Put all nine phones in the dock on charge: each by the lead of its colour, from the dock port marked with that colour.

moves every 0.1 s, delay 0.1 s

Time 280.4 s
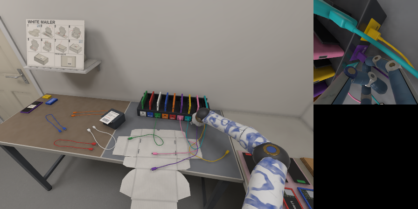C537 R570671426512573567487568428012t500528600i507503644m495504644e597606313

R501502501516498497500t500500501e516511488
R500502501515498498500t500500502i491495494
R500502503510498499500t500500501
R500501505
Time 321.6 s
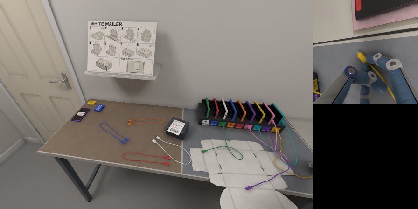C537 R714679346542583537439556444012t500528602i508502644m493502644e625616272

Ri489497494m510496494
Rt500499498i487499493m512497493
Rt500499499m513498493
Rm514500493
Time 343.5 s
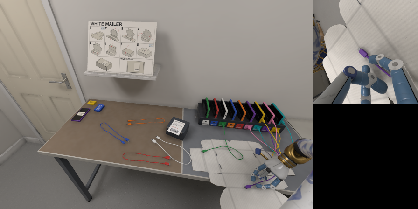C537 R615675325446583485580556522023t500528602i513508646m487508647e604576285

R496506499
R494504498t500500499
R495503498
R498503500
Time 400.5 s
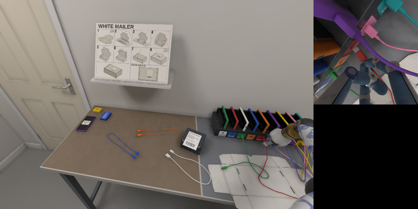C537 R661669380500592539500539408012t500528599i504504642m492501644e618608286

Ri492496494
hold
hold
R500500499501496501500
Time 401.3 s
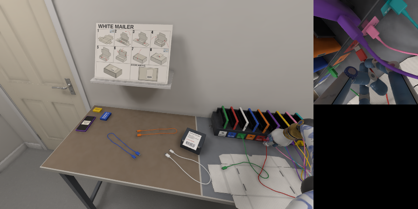C537 R662668379492591540513541410011t500527599i503504642m492500644e616612291

R501500500501490501500
hold
hold
hold
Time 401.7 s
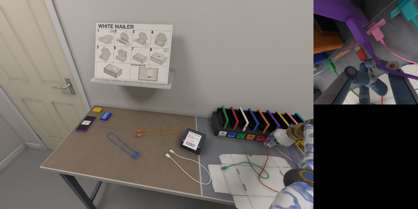C537 R662669379487591540521542412011t500527599i503504642m492500644e613615296

R500500500
R500502500
R499506501500499501500
R499502506501498500500e482508525
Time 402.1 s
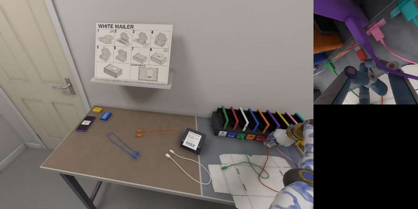C537 R662670380487591540521542412011t500527599i503504642m492500644e612616298

R499500508501499498500e488502515
R498501506e502494496
R498505501e508491489
R497505501
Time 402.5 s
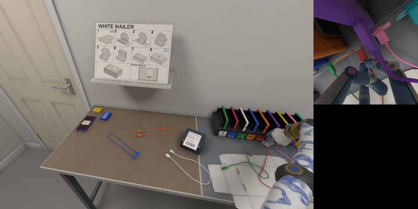C537 R661671382488591541523542412011t500527599i503504641m492500645e611615300

hold
R500499500
R502499501t500500501
R501499503t500501502e486515519
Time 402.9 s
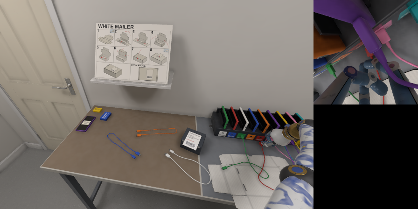C537 R661671383488590541522543412010t500528599i502503640m492500645e610615300

R499499503t500501502e489511515
Re495504506
Rt500499498
hold
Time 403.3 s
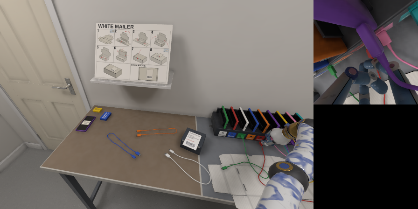C537 R661671383488590541522543412011t500528600i502503640m492500645e607618304

hold
R500500498e510489485
R499500494e519477471
R497499488t500500501e522475465
R495499485501500501500e520479465
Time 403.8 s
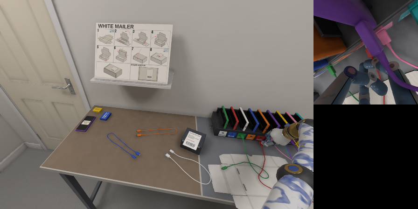C537 R661671381488591541522542412010t500527599i502503640m492500645e614611295

R495499484t500501502e516484467
R496499482501501500500t500501502e514485468
R495501479501503500500
R495501476501505500500t500500498
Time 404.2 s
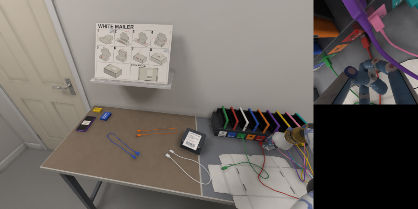C537 R658671373489590542521544412011t500528601i502503640m492500645e620604280

R495501473501506500500
R496502473501506500500t500499498
R496503475501505500500
R497503477501504500500
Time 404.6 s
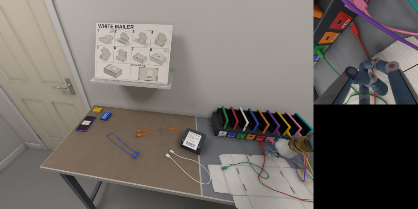C537 R657672363493589544514545412010t500528599i502503640m492500645e623596265

R498503479500504501500t500500501e499488481
R499504481500504501500
R500505486t500501502
R500507492500501500500t500501502
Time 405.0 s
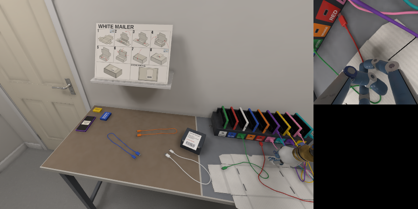C537 R656674354495589545508546411010t500528600i502503640m492500645e623592258

R500507498
R500505500t500499498
R500503500
hold
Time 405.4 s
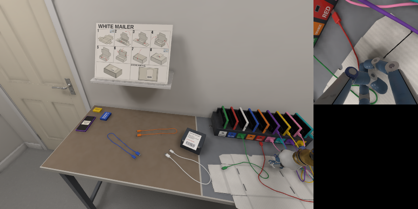C537 R657676353496589545508546411011t500528600i502503640m492500645e623593257

hold
hold
Rt500500501i509503506m495508502
Rt500501501i512504506
Rt500501502
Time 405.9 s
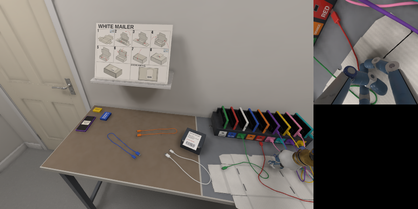C537 R656676353496589545508546411016t500527600i508505645m489505646e623593257

Rt500501502
hold
Rt500499498
hold
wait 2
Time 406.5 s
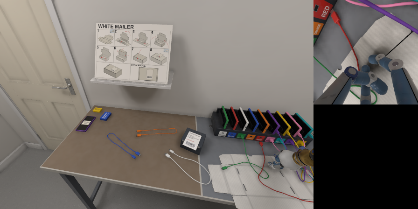C537 R656676353496589545508546411022t500527599i513507646m487507647e623593257

R500495500
R499489499t500500501
R499480496t500501501
R498472492t500501502
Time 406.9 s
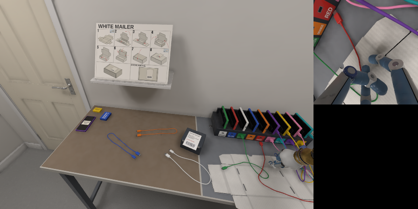C537 R656672353496589545508546411023t500527600i513507646m487508647e622591256

R498464484t500501502e494484479
R497459477t500500502
R496456472t500500501
R495456472
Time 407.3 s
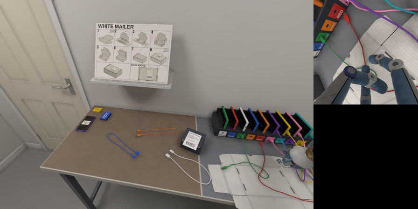C537 R655655344496589545508546411023t500528602i513507646m487508647e618582246

R495457472e489484472
R496457473
R497466478
R497476485
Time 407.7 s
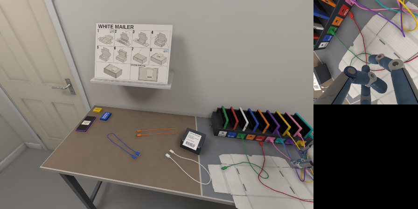C537 R653638333496589545508546411023t500528602i513507646m487508647e613576235

R499489493
hold
hold
hold
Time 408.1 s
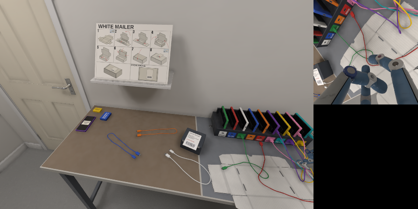C537 R653635331496589545508545411023t500528602i513507646m487508647e612575234

R500499500
R501496499501500499500
R503488496502501497500
R505476491504502495500
R506465487505502492500e482483483
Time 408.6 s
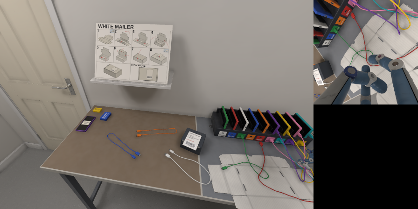C537 R654632330499588547509547412023t500528602i513507646m487508647e610573230

R507454483505503489500e474477480
R505446480506504486500e467474478
R502442478505504484500e460471478
R497440477504503482500e453469482
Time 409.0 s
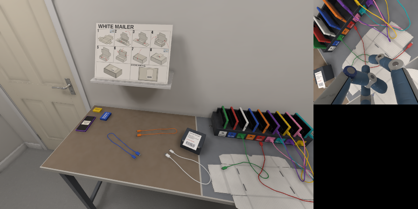C537 R657611322517583554513552416023t500528602i513507646m487508647e596561221

R491443480501503481500e448468488
R487452485498503480500e445470496
R484462491495502480500e443470505
R483476497493501482500e445473516
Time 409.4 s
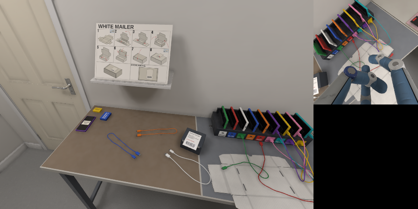C537 R653586314545573552526545414023t500528602i513507646m487508647e573548219

R485491502490501485500e451477525
R488507505487501488500e458482533
R493521506486501491500e466485539
R497533505486501494500e475489542
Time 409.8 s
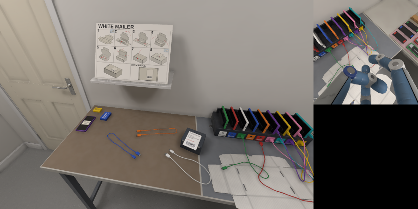C537 R648588315559571538532523408023t500528602i513507646m487508647e554539233

R501541502486501497500e485493541
R503545499487501499500e493497539
R503545496489501501500e499499534
R503544494490501503500
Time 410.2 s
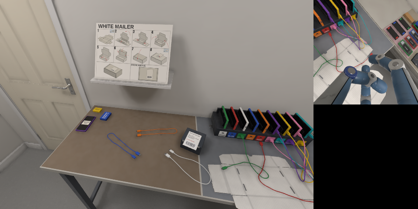C537 R649605315561575525531507405023t500528602i513507646m487508647e550538249

R503538493492500503500
R502529494495500503500
R500519495497501502500
R500509497498501501500
